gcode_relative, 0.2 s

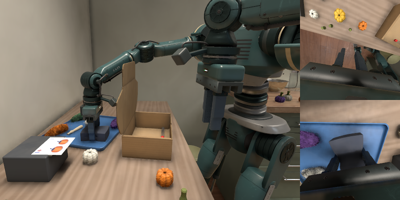R 602 -150 23, 0 -1 -100, 34 94 0, 61. L 384 247 198, 0 -1 -100, -28 -96 1, 30. Base. Camera 641 535 337, -36 -90 -26, -93 36 2

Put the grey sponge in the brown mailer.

T1 G91 G1 X0.0 Y0.0 Z0.0 A0.0 B0.0 C0.0 S53.1
